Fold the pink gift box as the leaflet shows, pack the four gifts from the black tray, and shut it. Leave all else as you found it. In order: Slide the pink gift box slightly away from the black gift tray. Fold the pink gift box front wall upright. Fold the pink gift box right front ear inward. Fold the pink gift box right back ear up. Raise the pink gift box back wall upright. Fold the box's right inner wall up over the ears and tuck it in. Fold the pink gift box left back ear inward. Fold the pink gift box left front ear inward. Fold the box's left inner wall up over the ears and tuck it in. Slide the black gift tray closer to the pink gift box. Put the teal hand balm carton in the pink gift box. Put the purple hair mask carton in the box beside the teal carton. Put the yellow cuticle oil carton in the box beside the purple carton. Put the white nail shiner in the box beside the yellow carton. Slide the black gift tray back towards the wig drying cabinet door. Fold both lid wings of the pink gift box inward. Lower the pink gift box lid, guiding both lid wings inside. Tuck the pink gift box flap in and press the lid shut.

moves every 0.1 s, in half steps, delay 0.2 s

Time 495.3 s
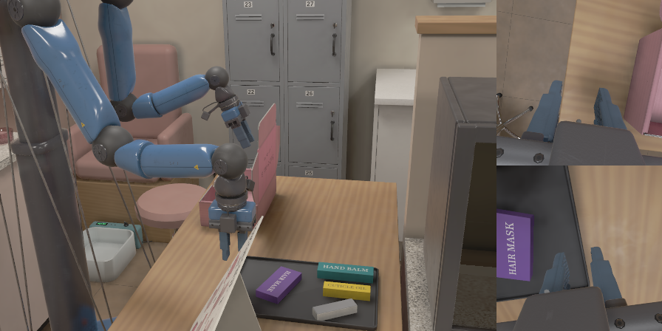C522 R483663522500600501402500522028e413608561 L492652676540591490475500403040e392620689

hold
R498500501 L498498501
hold
hold
hold
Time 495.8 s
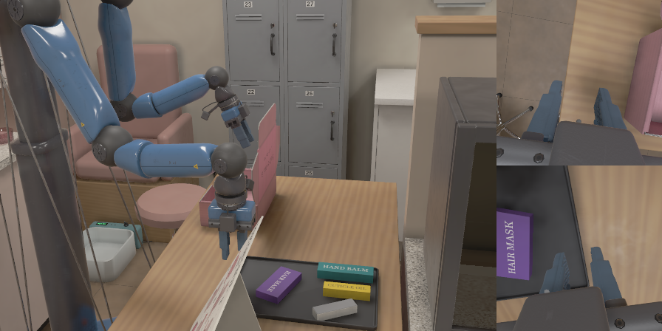C522 R483663523500600500402500522028e413608561 L492651676540591490475500403040e392620689

R500504500 L498504501
R500516500e500514500 L500514500e500514500
R500526500e500530500 L500526500e502530499
R500528500e500532500 L500528500e503532500
R500516500e500518500 L500516500e500518500
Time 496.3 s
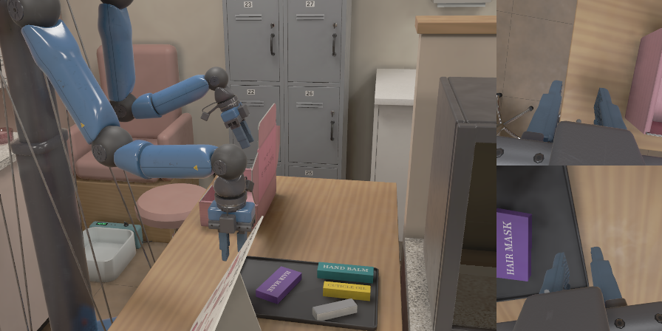C522 R483665523500600500402500522028e413609561 L492653676540591490475500403040e392622689

hold
hold
hold
hold
